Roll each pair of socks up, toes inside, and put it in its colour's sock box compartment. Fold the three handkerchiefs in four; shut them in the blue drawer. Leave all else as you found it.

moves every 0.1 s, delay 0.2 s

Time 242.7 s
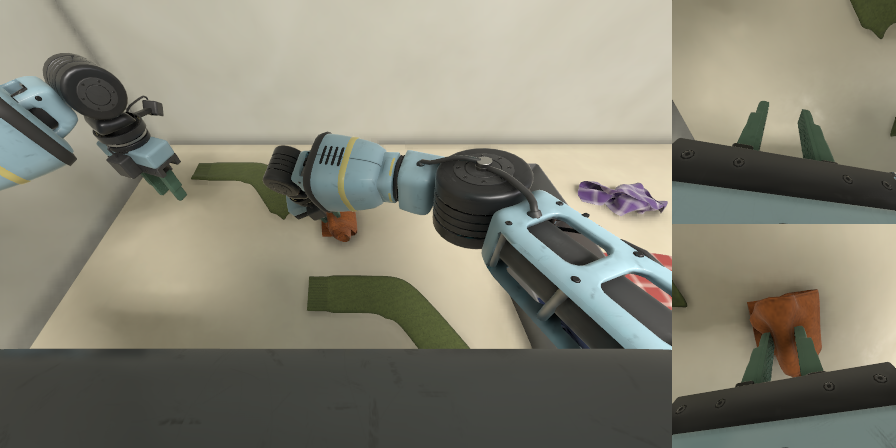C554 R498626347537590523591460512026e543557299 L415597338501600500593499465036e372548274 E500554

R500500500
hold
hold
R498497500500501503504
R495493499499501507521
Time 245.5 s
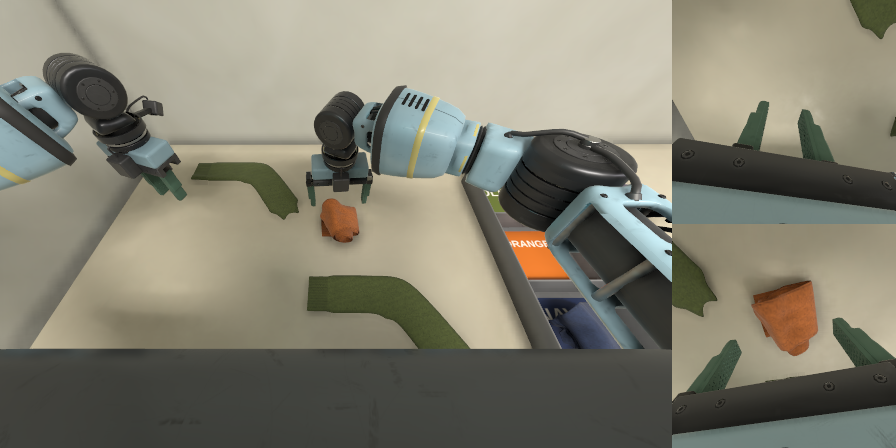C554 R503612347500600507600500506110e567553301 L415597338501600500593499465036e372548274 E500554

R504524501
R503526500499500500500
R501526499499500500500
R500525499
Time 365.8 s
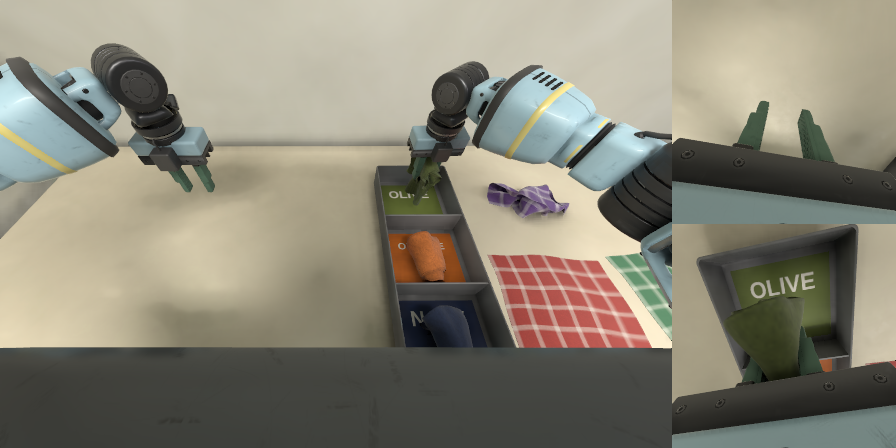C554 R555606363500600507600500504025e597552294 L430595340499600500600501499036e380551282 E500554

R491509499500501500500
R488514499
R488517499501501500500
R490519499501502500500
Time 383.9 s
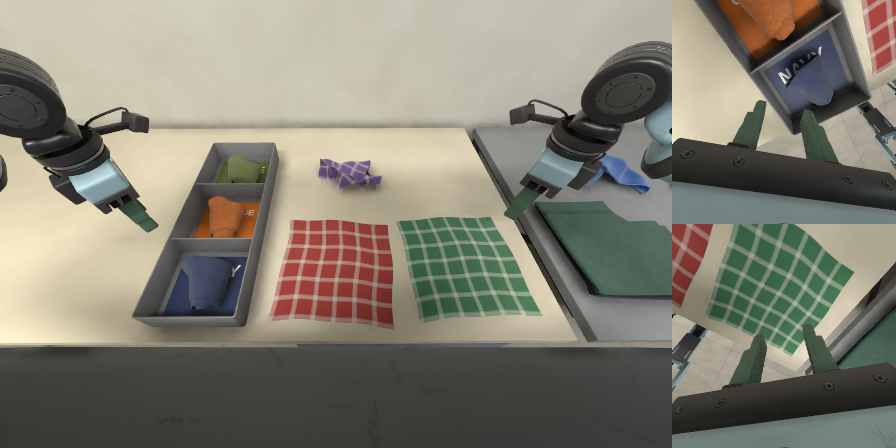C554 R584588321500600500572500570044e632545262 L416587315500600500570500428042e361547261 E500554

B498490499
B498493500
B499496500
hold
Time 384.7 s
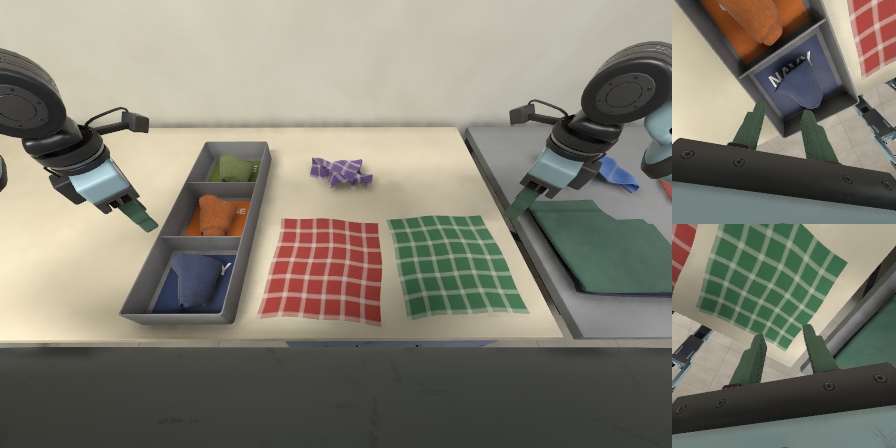C554 R583588320500600500573500569044e633546262 L418588315500600500571500429042e363547262 E500554

R461509482500510500500 L530503520500492500500
R458511481500510500500 L532505521500491500500
R458511482499511500500 L533507520500492500497
R459512482499511500500e482505521 L533509519500492500500
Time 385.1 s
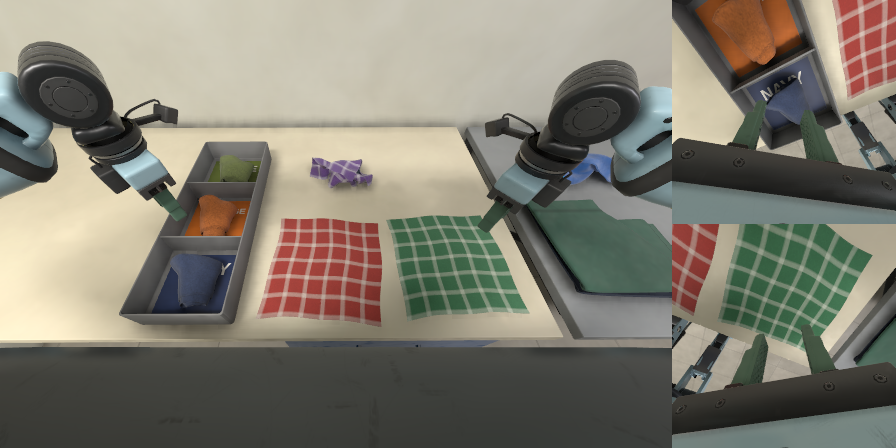C554 R567591313500600501581500559041e629548268 L429589323500600500578500437042e372550274 E500554

R459513483500511500500 L533511519500491500500
R459514484500511500497 L533512518500491500500
R459515484500511501500 L533513517501492500500
R460515485500511501497 L533514516501491499500e526504519
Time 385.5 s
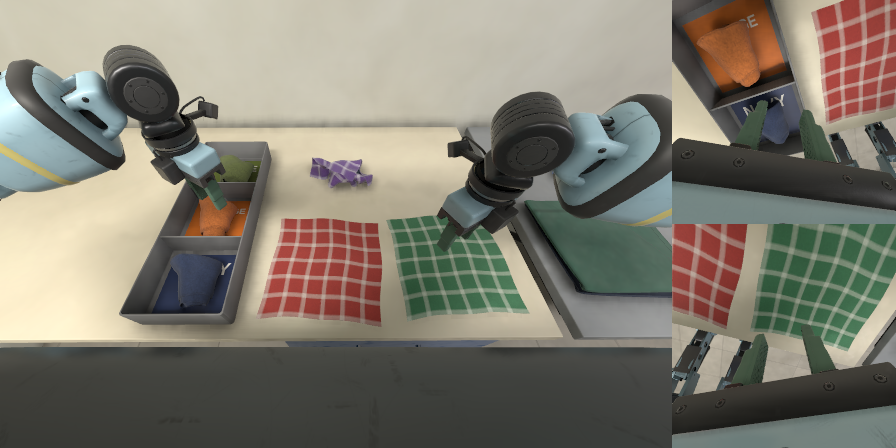C554 R549597306500600500590500545041e620551278 L444593331500600499585500448039e383553285 E500554

R461516485500511500500 L533515515500491499497
R462517485500511500500 L533515514500492500500
R461517486500511500500 L533516514501492500500
R462517486500511500500e466512517 L533516513501491500500
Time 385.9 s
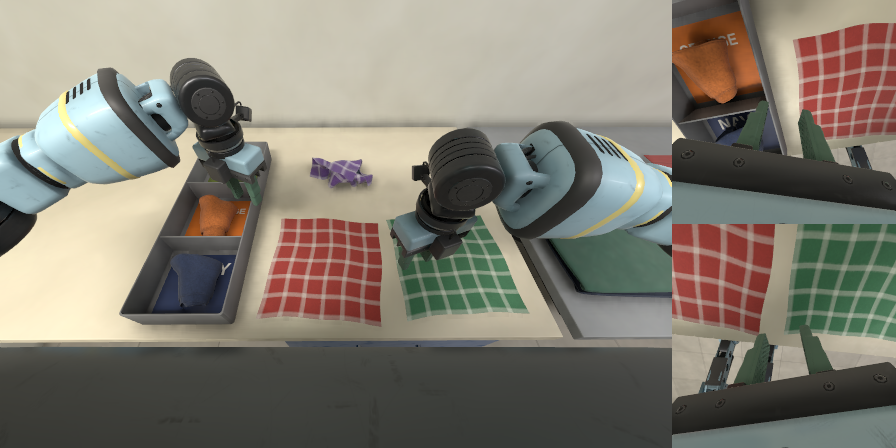C554 R532604300500600500596500529038e608557287 L458600337500600499591500459036e396555293 E500554

R462518486500511500497 L533517513500491500500
R463519487500510501500 L533520512500492500500
R463520488500509501500 L534523511501492499500
R463521489500509500500 L534526509501492499500
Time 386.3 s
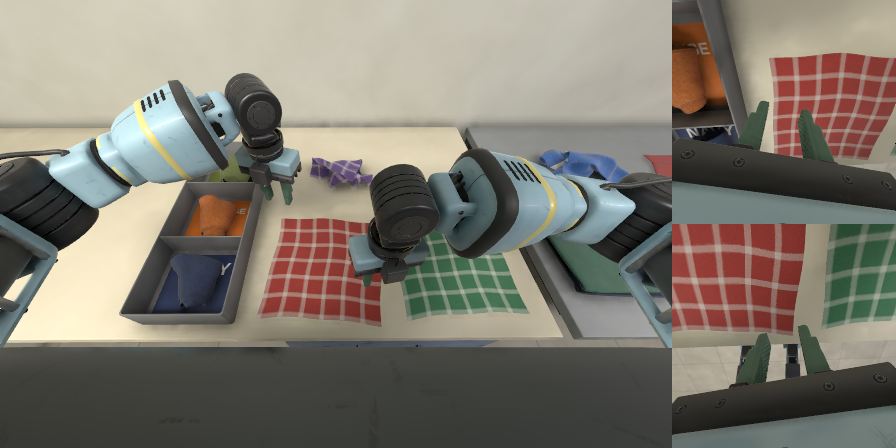C554 R516612295500600500599500514035e592563293 L473607342500600499596500471036e410559298 E500554

R463523490500510500500 L533529508500492500500
R464525491500510500500 L533532507500492500500e535511504
R466524493500509501500 L533533506501492500500
R472520494500507501500 L527528505501493500500
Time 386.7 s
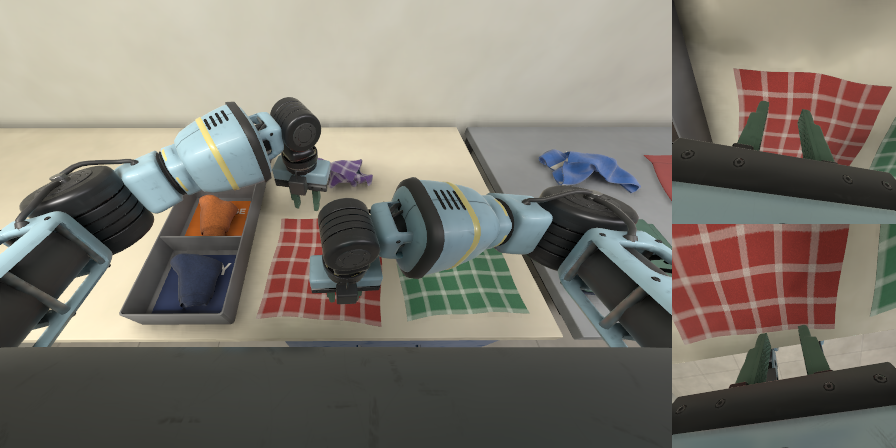C554 R502621291501600500600499501035e580569296 L486618345500600499598500482036e421563300 E500554

R480515496500505500500e481508499 L519520503501495500500
R489508497500503500500 L510511501
hold
hold
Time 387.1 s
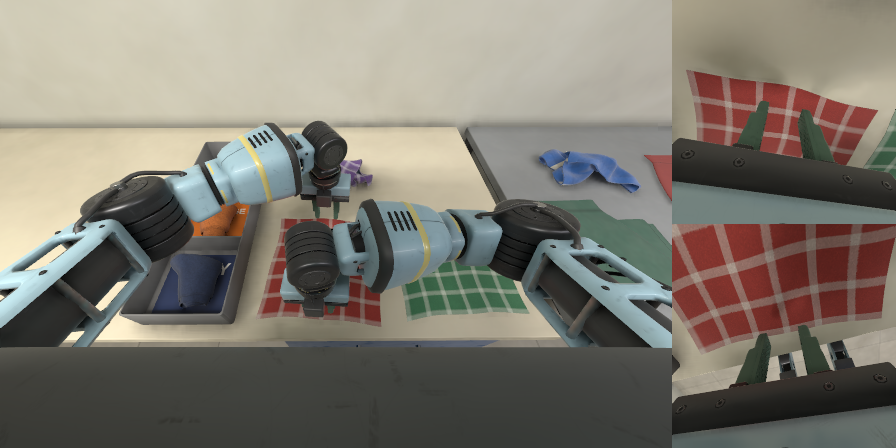C554 R491629289501600500600499491035e567576295 L496629346500600500600500491036e435568300 E500554

hold
hold
hold
R500505501 L500505501
R500509502 L500510501499500500500
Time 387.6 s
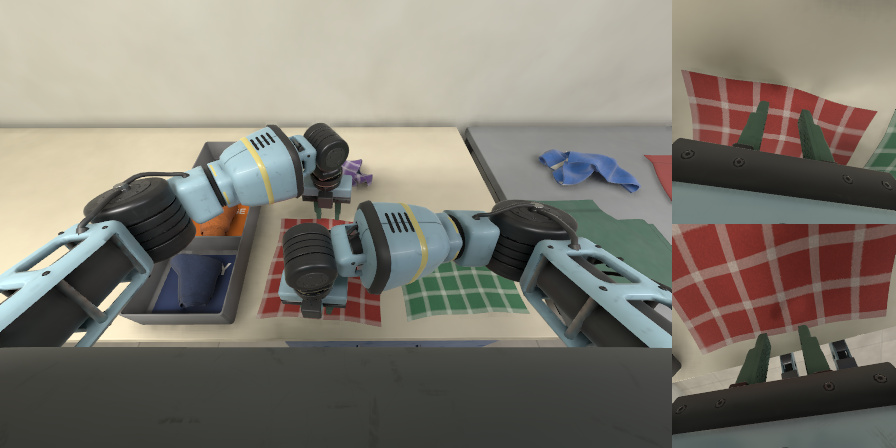C554 R491629289500600500600500491035e567576295 L496629347500600500600500491036e434568300 E500554

R501511502 L500513500
R501511501 L500512500
R501512501 L500512500
R500510501 L500511500
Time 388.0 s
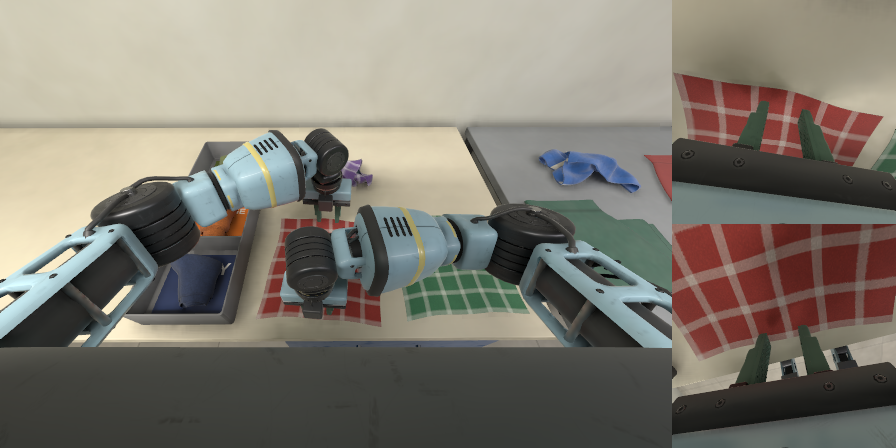C554 R491632289500600500600500491035e568577294 L496633347500600500600500491036e435570300 E500554

R500506501 L500507500
hold
hold
R500500500
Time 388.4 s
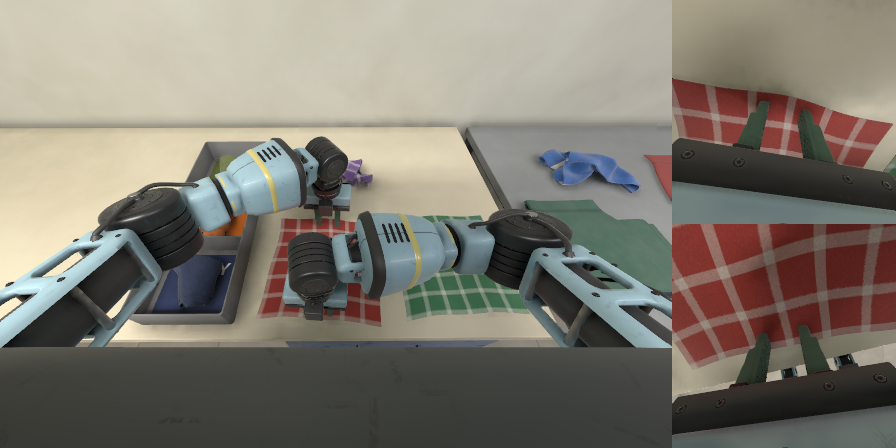C554 R491636290500600500600500491035e568579294 L496637347500600500600500491036e436572299 E500554

hold
R500501500 L500502500
R500503500 L500503500
R500503500 L500504500
R500503500 L500503500
R500503500 L500504500
R500504500500500500495 L500504500500500500493
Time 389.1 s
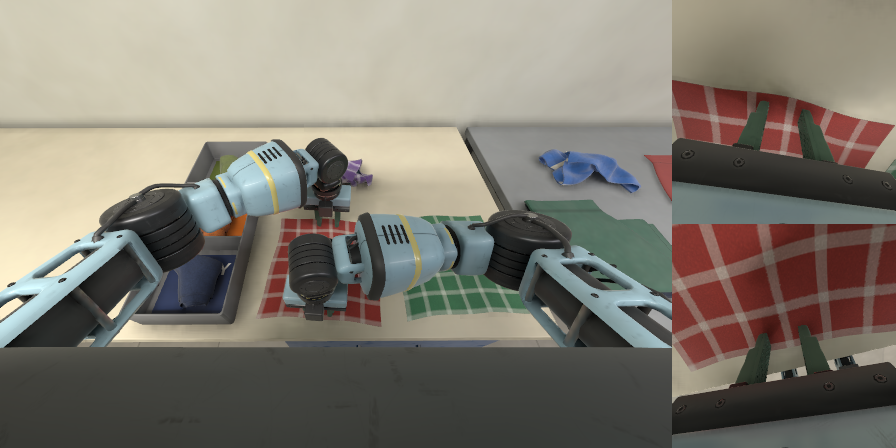C554 R491637290500600500600500491035e568579293 L496637347500600500600500491036e437572299 E500554

hold
R500503500
hold
R500503500500500501494 L499503500499500500494
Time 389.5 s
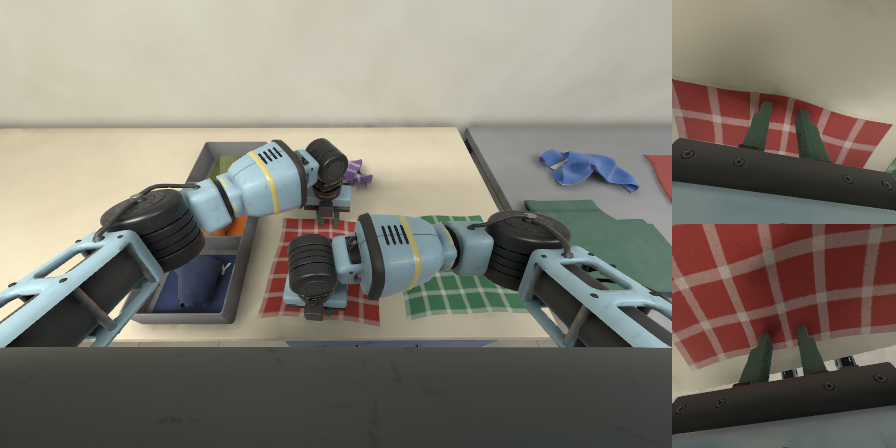C554 R491637290500600500600500491030e568579294 L496638347500600500600500491030e437572299 E500554

R500502500
R501502500500500500494 L499503500500500500494
hold
R500502500500500500495 L499503500500500500494
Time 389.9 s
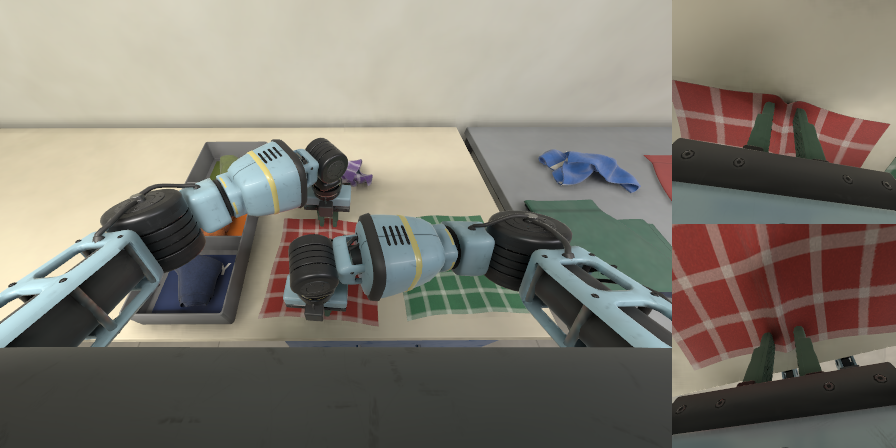C554 R491637290500600501600500491019e568579293 L496637347500600499600500491019e437572299 E500554

hold
R500503500499500500493 L499503500500499500494
R500503500499500500493 L499503500500499500494
R500503499500500500495 L500503500500500500495
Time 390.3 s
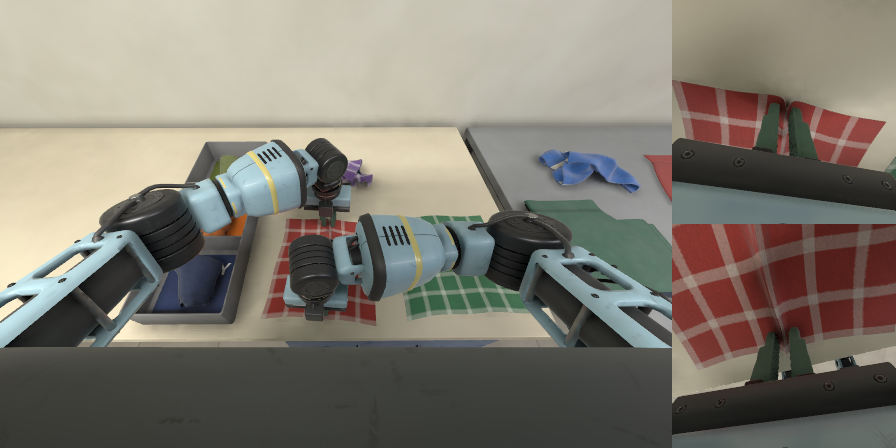C554 R491637290500600501600500491007e568579293 L496637347500600500600500491006e436572299 E500554

hold
R500502499
hold
R500503499
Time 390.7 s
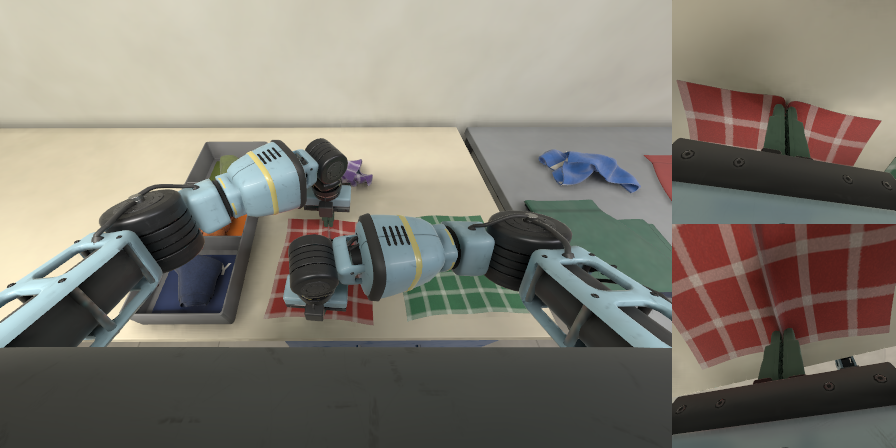C554 R491637290500600501600500491002e568579293 L496637347500600500600500491002e436572299 E500554

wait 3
R500498499499499500500 L499499501
R500492500 L499493501
R500484501 L499484501500499500500
R499479500499499500500 L499478501500498500500
R499477500 L497477501
R499477501500498500500 L497477502500498500500
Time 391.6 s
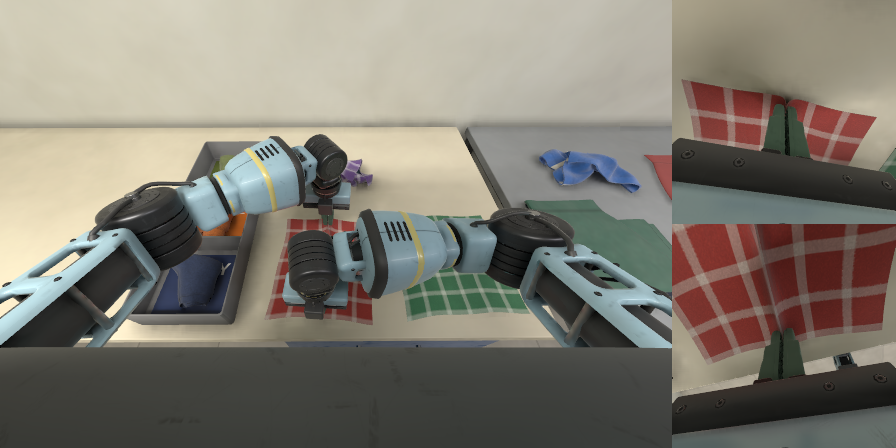C554 R491633290500600500600500492002e568578294 L496634347500600500600500491002e435571299 E500554

R499478502 L496478502
R498479502499499500500 L496479502
R498478502499499499500 L496478502500499500500
R498479502500498499500 L495478502499498500500
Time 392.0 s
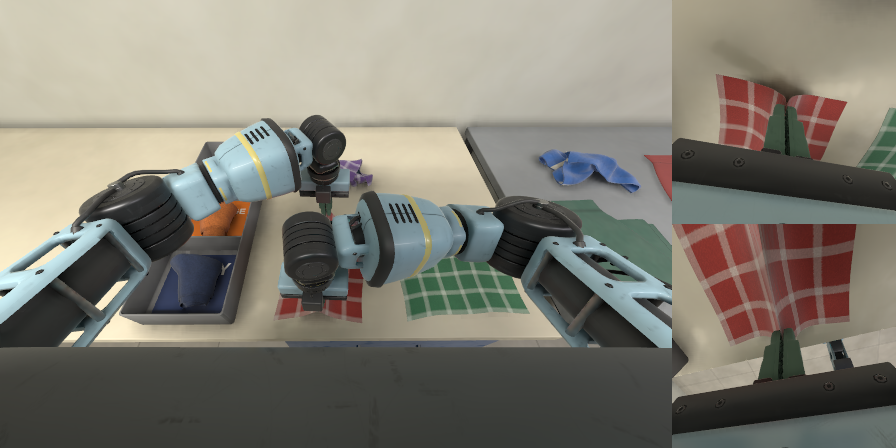C554 R491624291500600500600500494002e568574296 L495624347500600500600500494002e433567300 E500554

R497479502500498500500e496486505 L494479502500498500500
R496479502 L493479502500498500500
R496479502500498500500 L492480503e494487503
R495480503 L491480503500498500500
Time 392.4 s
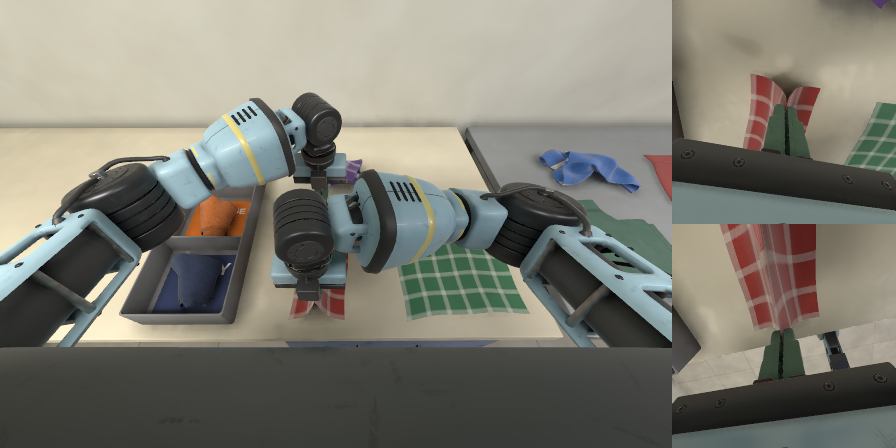C554 R489613292500600499600500496002e565567298 L492614348500600500600500496002e430562302 E500554

R494480503500498500500e494480505 L490480503
R494481503e495474506 L489480503500498500500
R495484503500499500500e496480505 L491484503
R496489502499499500500e496491502 L493490503
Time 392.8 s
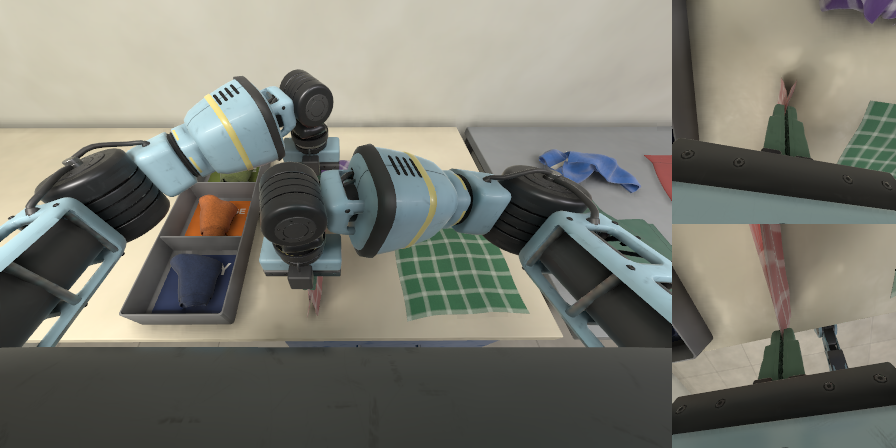C554 R487604293500600500600500499002e563559301 L488605350501600500600499498002e427557302 E500554

L496494502
R500498501
hold
R500500500
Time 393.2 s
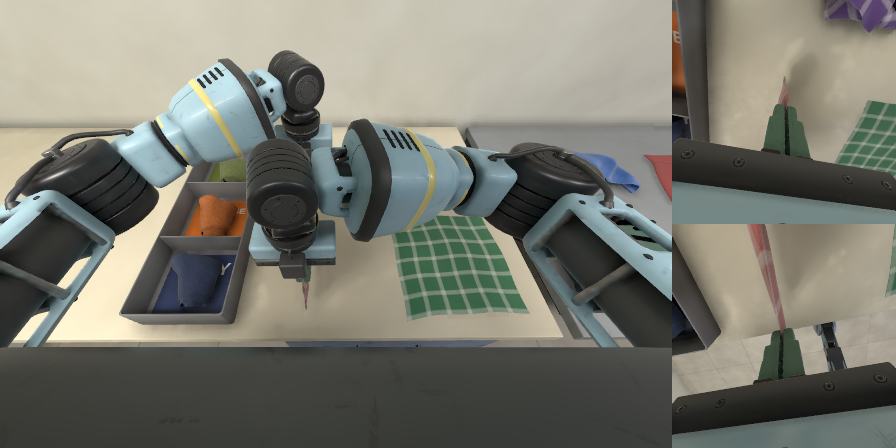C554 R486600294500600499600500500002e562557301 L486601351500600500600500499002e426555303 E500554

hold
hold
hold
hold
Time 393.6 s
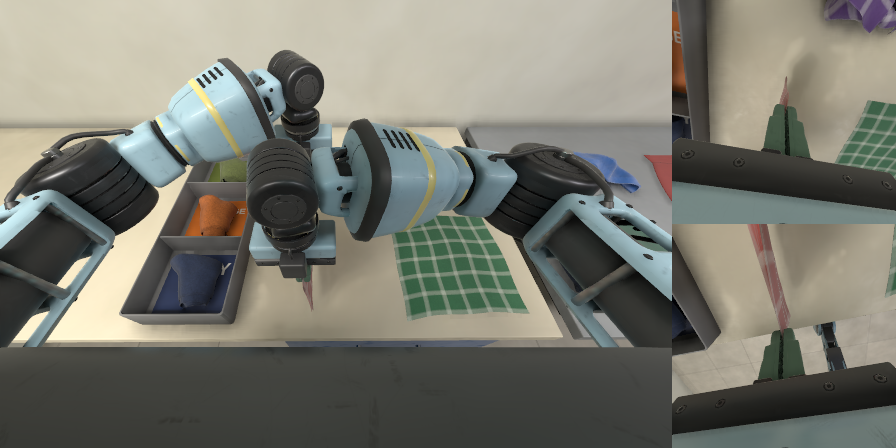C554 R486600294500600499600500500002e562557301 L486601351500600499600500499002e426555303 E500554

hold
hold
hold
hold
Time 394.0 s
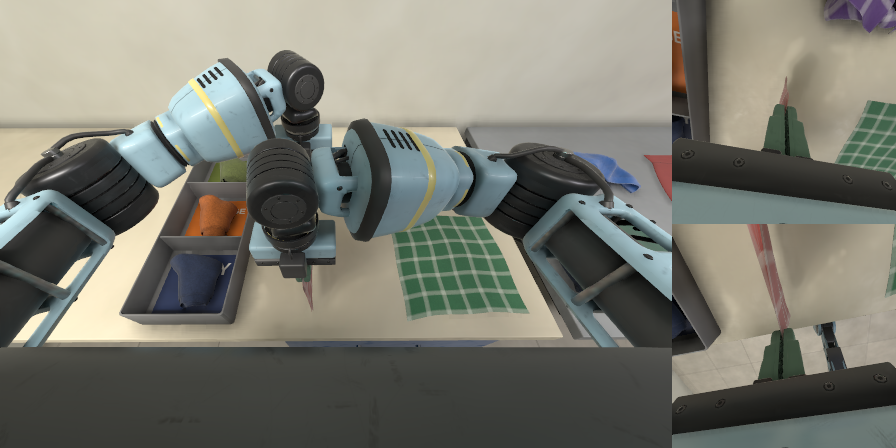C554 R486600294500600499600500500002e562557301 L486601351500600500600500499002e426555303 E500554

hold
hold
hold
hold
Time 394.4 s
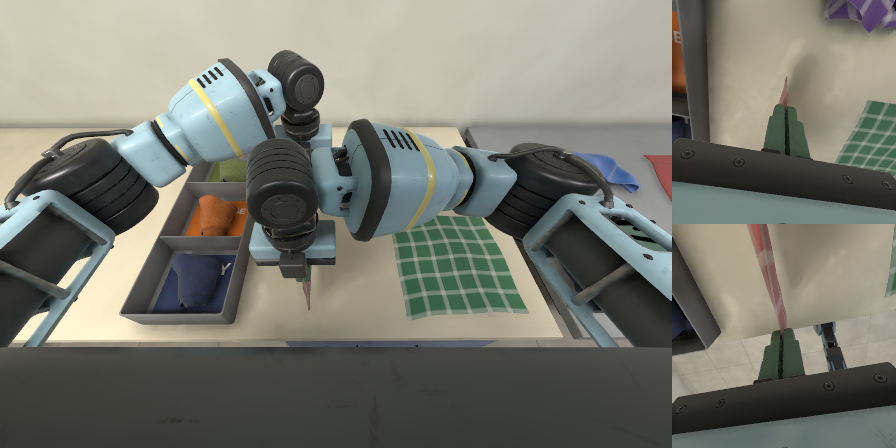C554 R486600294500600499600500500002e562557301 L486601351500600499600500499002e426555303 E500554

hold
hold
hold
R501504499 L501504500501499501500
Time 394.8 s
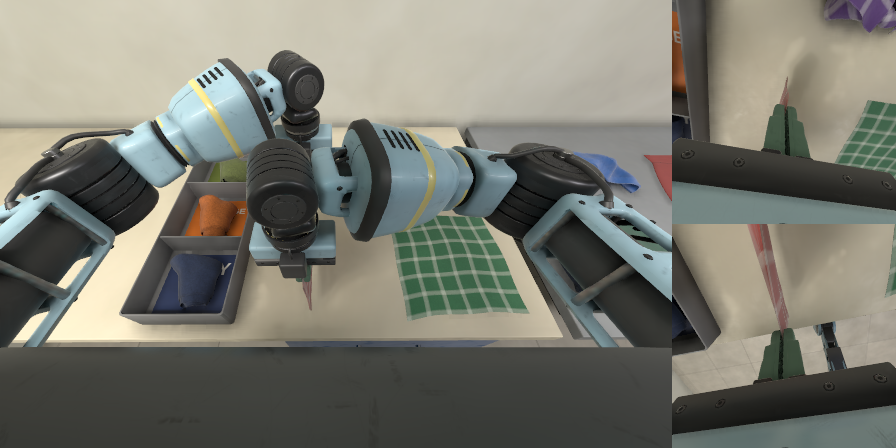C554 R486600294500600499600500500002e562557301 L486601351500600499600500499002e426555303 E500554

R502508499500500501500 L502508499
R504512499501500502500 L504512499502500502500
R505515499501500502500 L505514500502500502500
R506515499500500503500 L507515499502500502500
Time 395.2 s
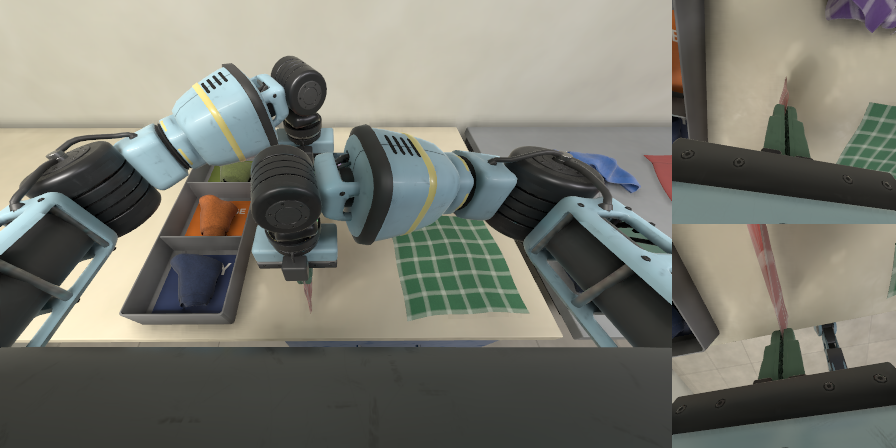C554 R487603293499600500600501500002e564559301 L487604351499600501600501500002e427557302 E500554

R507514499 L508514499503500503500
R509512498500500502500 L510513498503500503500
R511512498500500502500 L511512499503500502500
R513511498500500503500 L512511499502500502500
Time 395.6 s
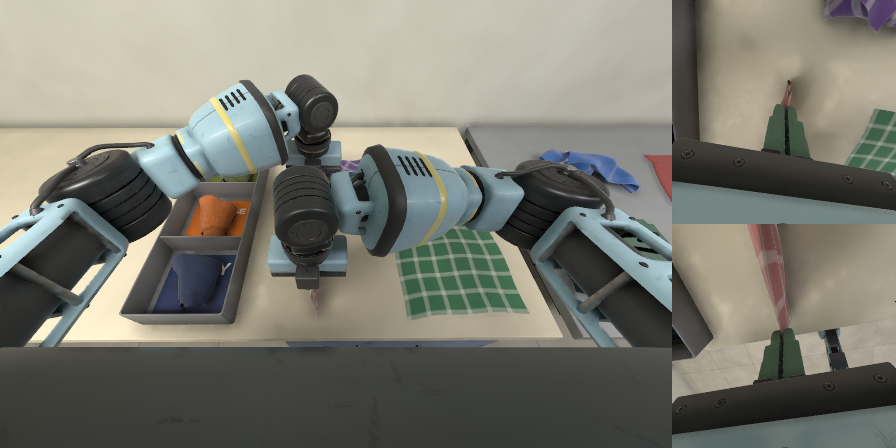C554 R490609293496600500600504500002e569563299 L490610350495600505600505500002e430559302 E500554

R513511499 L514510499502500502500
R514511499500500502500 L514511499502500502500
R513511499500500502500 L513511499503500503500
R513511499500500503500 L512511499503500503500
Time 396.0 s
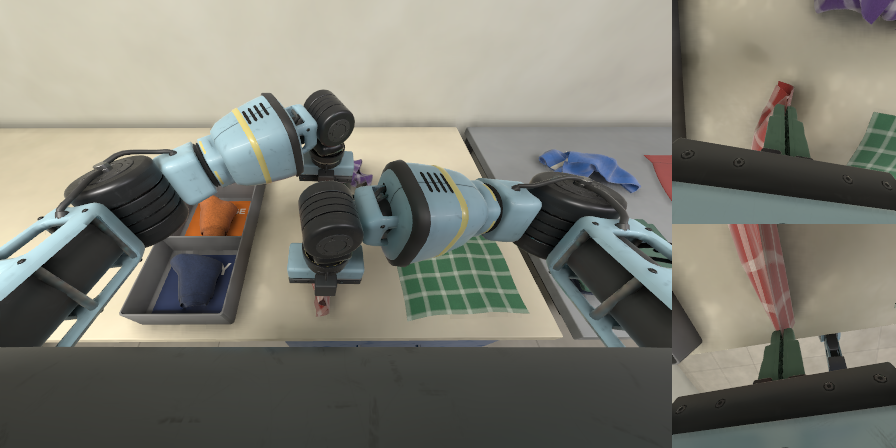C554 R495614292492600500600508500002e576566297 L496615349492599508600508500002e436561302 E500554

R512511498 L512511499502501502500
R512511499500500502500 L512512499502501502500
R512511499500500502500e518503494 L512511500503500502500
R512511499500500503500 L512511500503500503500
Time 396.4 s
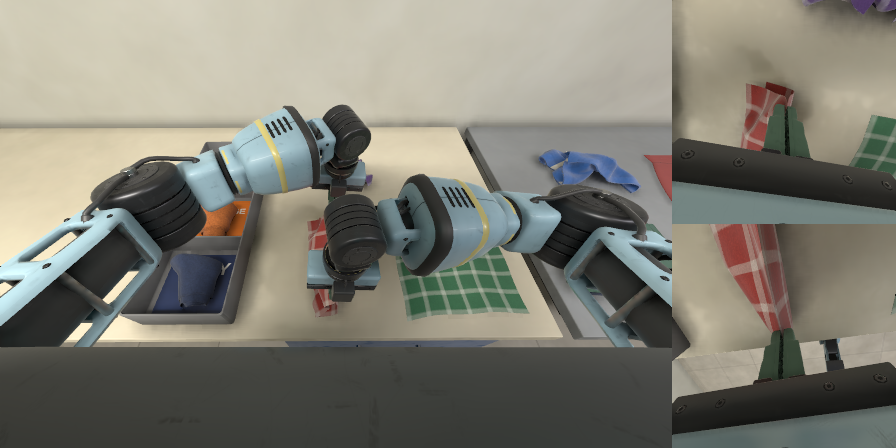C554 R501619292489599500599511500002e584569295 L501620349489599511599512500002e441563301 E500554

R512511499500500503500 L512511500502500503500
R512512499 L513512499502500502500
R512511499499500502500 L512511499503500502500
R512511499499500503500 L512511500503501502500
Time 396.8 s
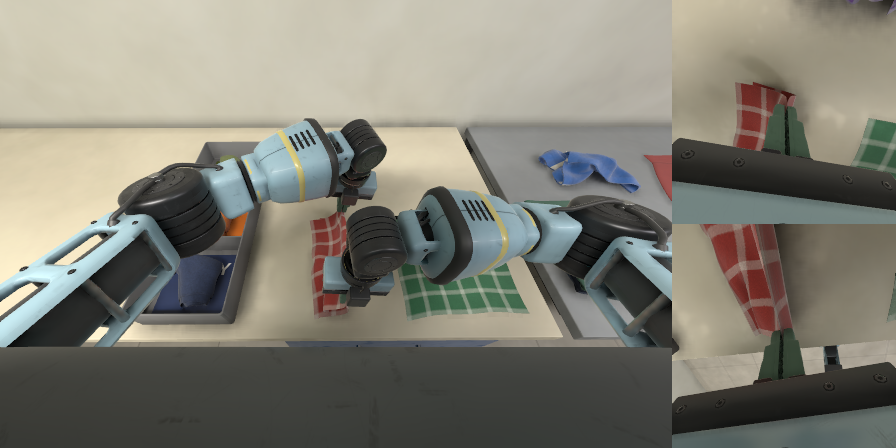C554 R506624292485599501599515500002e591571291 L506625348485598515599515500002e448565300 E500554

R513511499 L512511500502501502500
R512512498500500502500 L512512499502500502500
R512512498500500502500 L512513499502500502500
R512512499500500502500 L512512499502501502500
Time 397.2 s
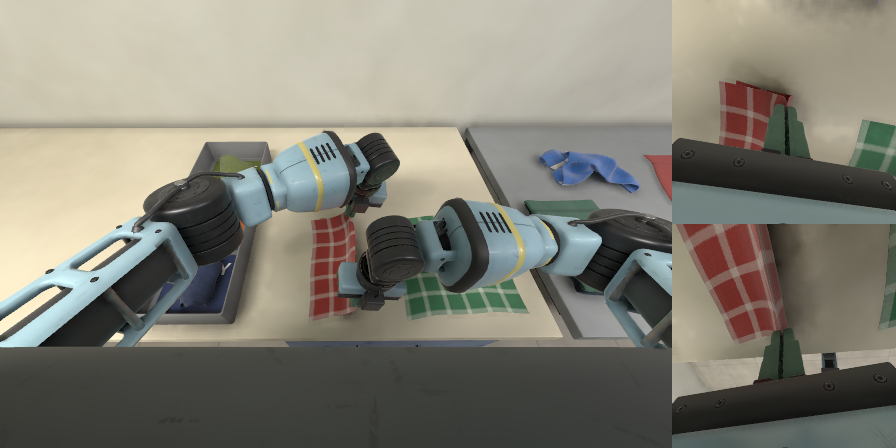C554 R511628291482598500598518500002e597573288 L511629348483597518598518500002e454566299 E500554

R512511499500500502500 L512511500502501502500
R513510499 L513509500502500501500
R514507500 L514507500
R513505500 L512505501501500501500
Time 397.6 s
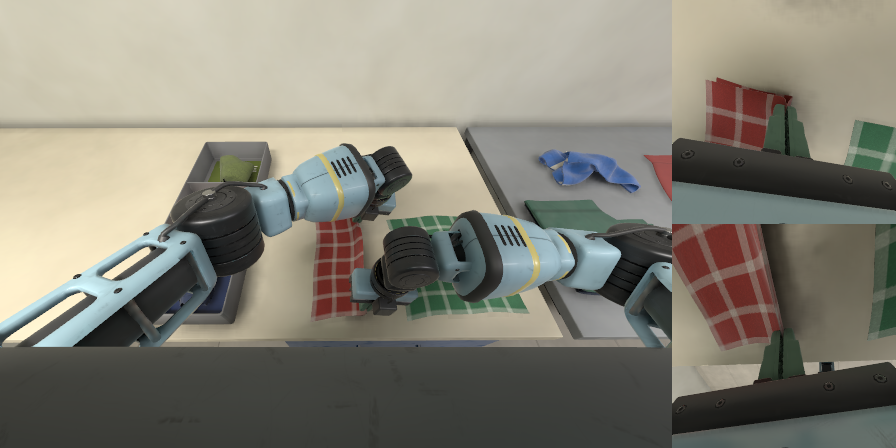C554 R517634291479598500598521500002e604575282 L517634347480596520598520500002e464568295 E500554

R510503500 L509503501
hold
R501500500
hold
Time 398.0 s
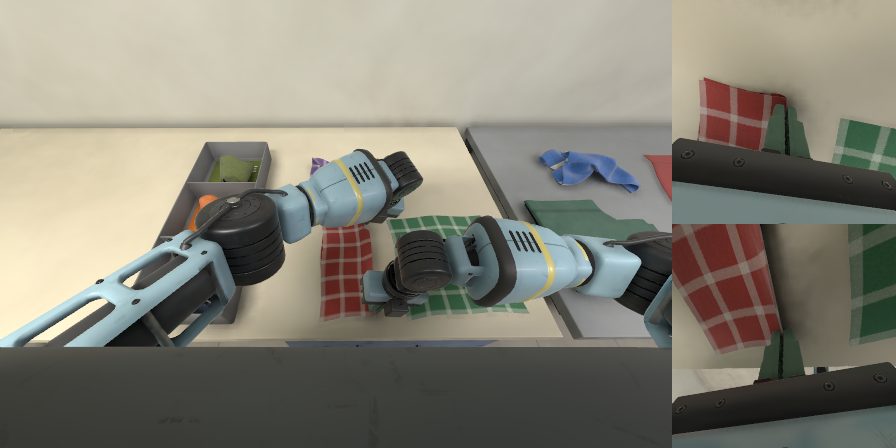C554 R521635291479598500598521500002e608575280 L521636348479596521598521500002e470568293 E500554

hold
R503499500500500498511 L504500500500500497511
R506499500500500495524e496494506 L506499501500500494524
R506498500500500493500 L507499501500500492500e490499506
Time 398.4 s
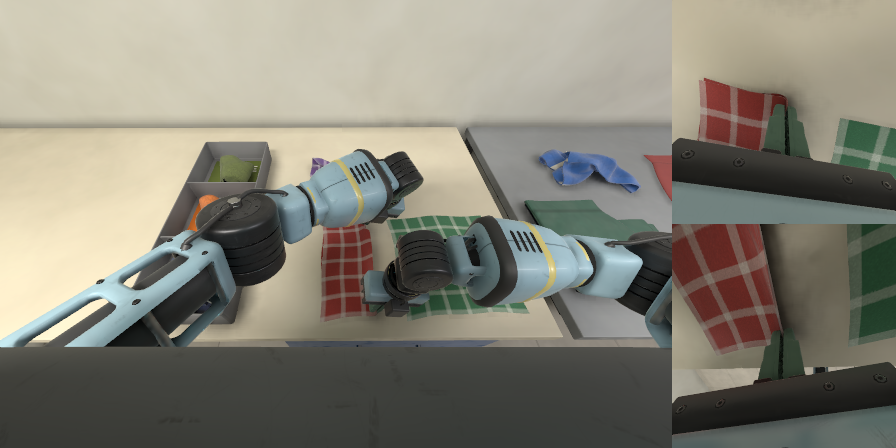C554 R521635291481598500598519500003e608575280 L521636348481596521598520500002e469568293 E500554

R506498500500500493500 L507498500500500493500
L504498500500500496500
L502500500
hold
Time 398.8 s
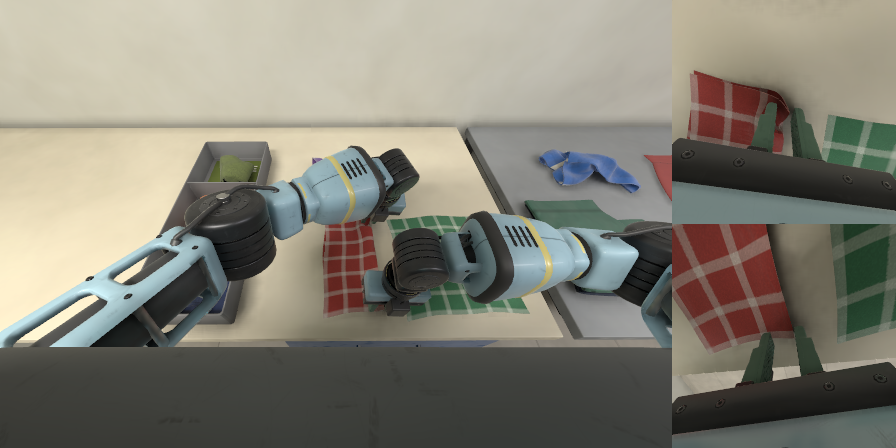C554 R524634291489599500599511500026e606573282 L524635348489597521599511500025e466568294 E500554

hold
hold
hold
R505500500500500496503 L505499500500501496503
R510497500500500492507 L509497499501501493507
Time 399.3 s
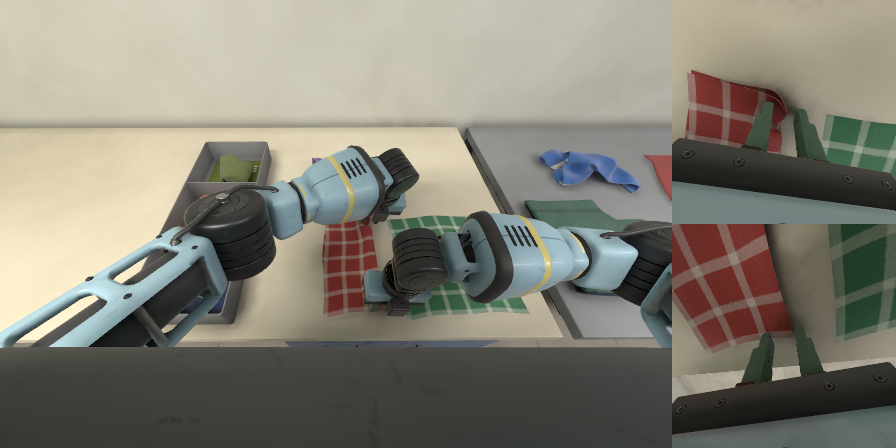C554 R524634291489599500599511500026e606573283 L524635348490597521599511500026e466568294 E500554

R508489501500500491500 L507488499500500492500
R504480500500499492503 L504479500499500492503
R500473500500499494500 L500472501498501494500
R498471501500497497500 L497471499497503497500
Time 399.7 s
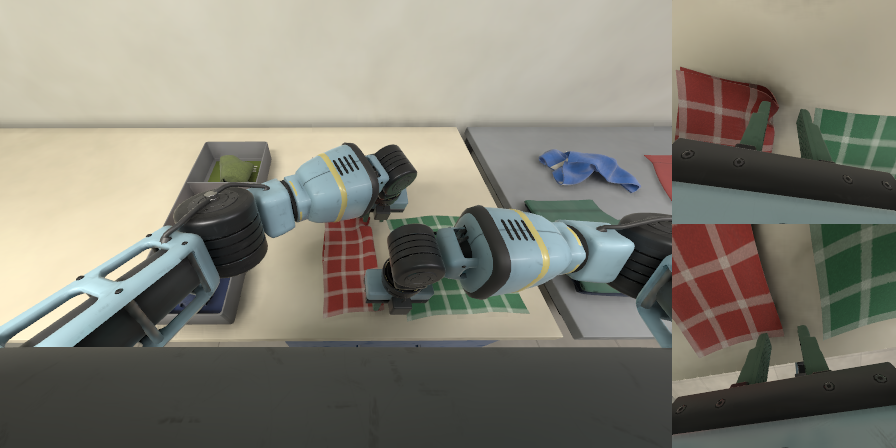C554 R527630291500600500600500500036e603570286 L527630348501598521600500500036e461567296 E500554

R499478503501491499500 L492477497497509499500
R502486506501485501500 L486485494498515500500
R504491509502483502500 L480490491499518501500e468496507
R506492511502482502500 L475491489500518501500
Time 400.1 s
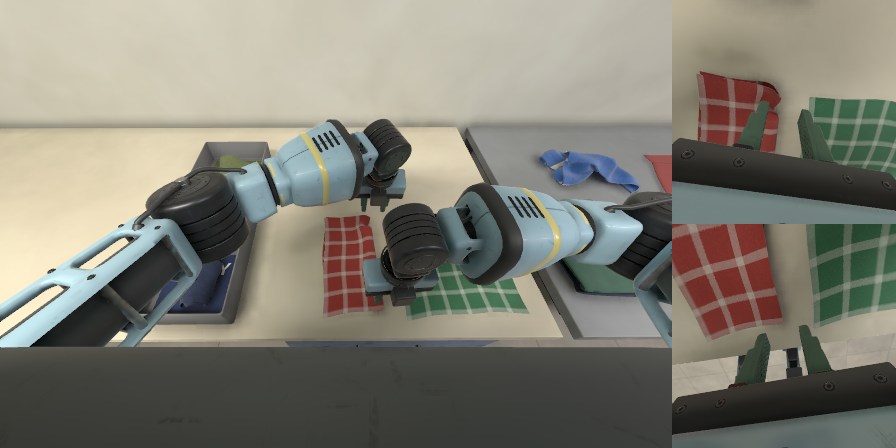C554 R526620292503600502599497512036e602564288 L523620346505598516599497487036e453565299 E500554

R507493512502482502500 L470493487499518501500
R508494513502482502500e511488496 L468494485499518502500
R507495514502482502500 L467494485499518502500
R507496515502482501500 L468495485499518501500
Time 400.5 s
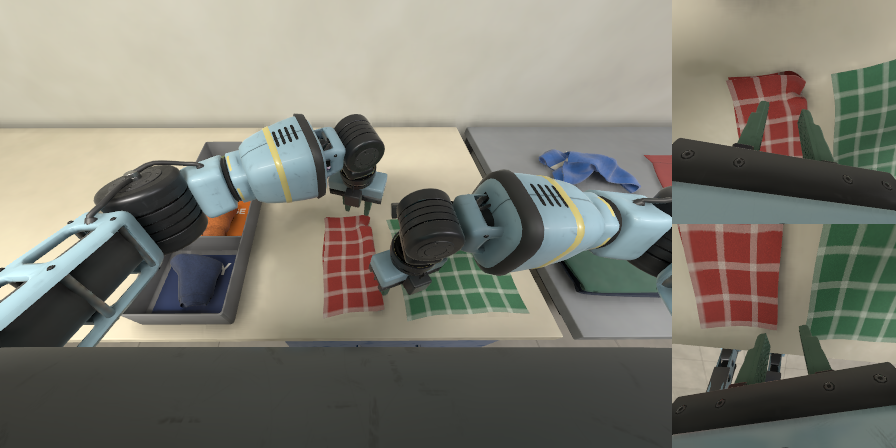C554 R529617297499600505592499538036e607560287 L511617341508599514592498461036e436564301 E500554

R505497515502482501500 L470497486499517501500
R504497515502483502500 L474498486499517501500
R502498513502482502500 L480499488499518501500
R500499512502482502500 L485499490500518501500e482495497
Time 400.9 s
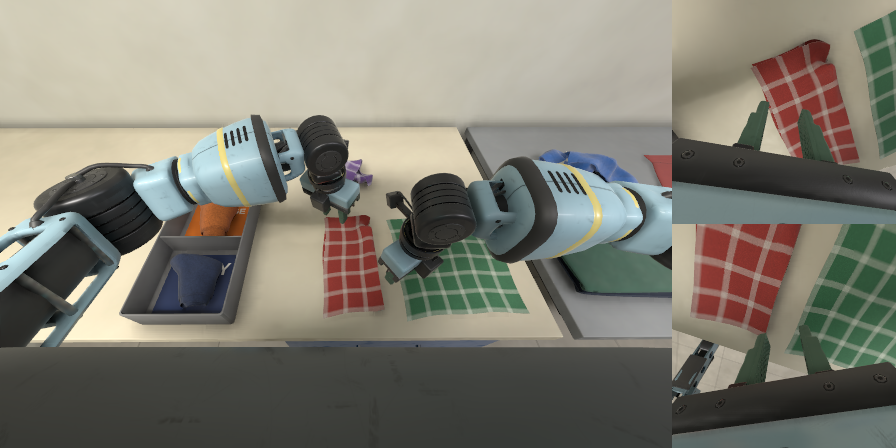C554 R532615303495600507579500561036e610557285 L498615335510599511579499438036e421564300 E500554

R498501511501482502500 L489500491500518501500
R497501511501482502500 L492501492500518500500
R496502510501482502500 L494502491500518499500
R496502510501482501500 L494502490500518499500
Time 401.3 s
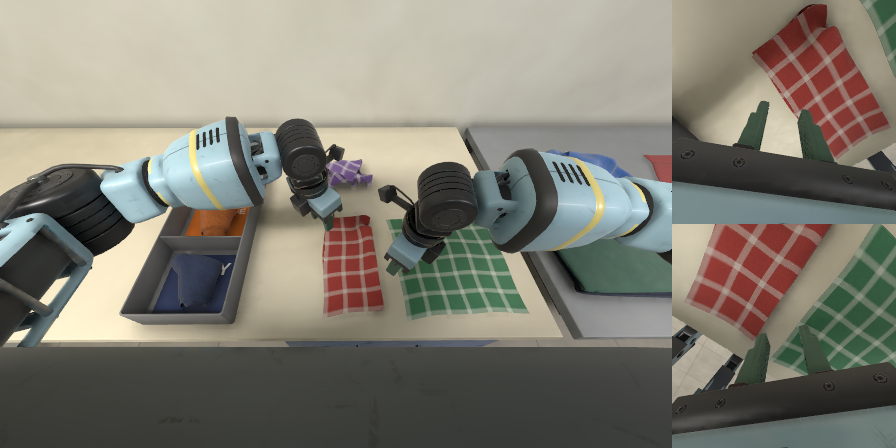C554 R531615308490599507560500580036e611557285 L493615331512599508559500419036e414563299 E500554

R496503511501482501500 L496502489500518500500
R496504512501482502500e497498503 L496504489500518500500
R495505511500482502500 L498505488500518499500
R495505511501482502500 L498506488500518499500
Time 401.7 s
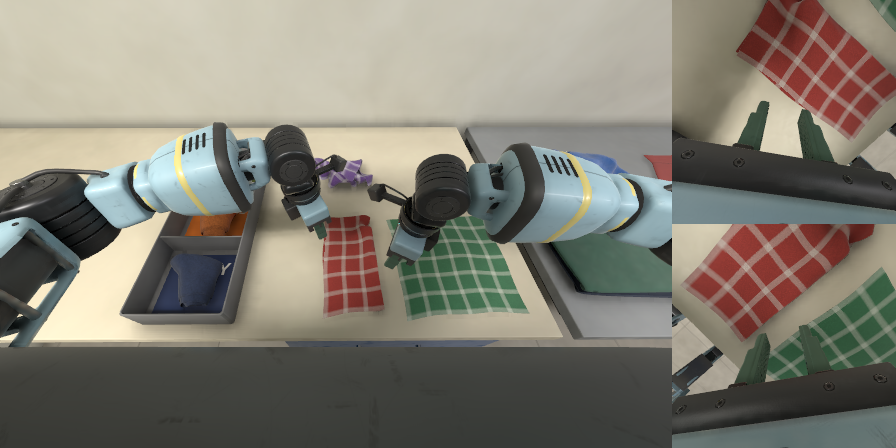C554 R530616312488599505539500592036e610557285 L491616327515599505538499408036e410563298 E500554

R495505512501482502500 L500505489501518500500
R496506511501483502500 L501506489501517500500
R496505509501486501500 L502506490500514499500e498499499
R497504507501490501500 L502505493500510499500
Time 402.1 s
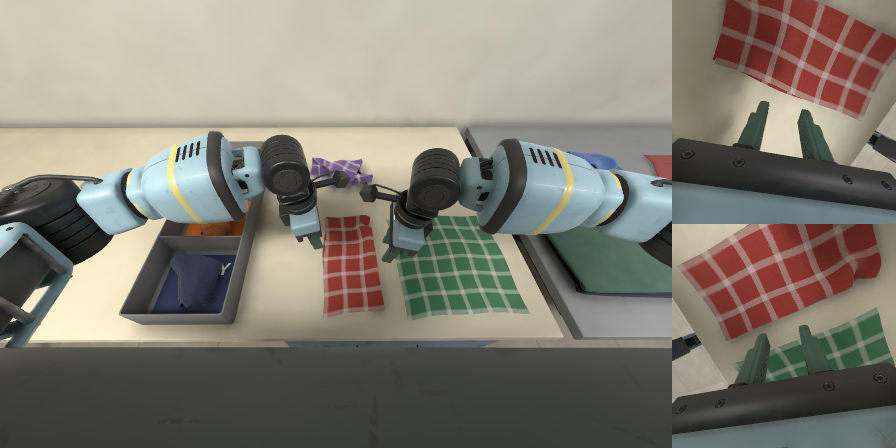C554 R528619318484599502510500599036e608557287 L490618321517599502509500400036e408564296 E500554

R498503504500494501500 L501502497500505500500
R500502501
L500500500500500500500
hold
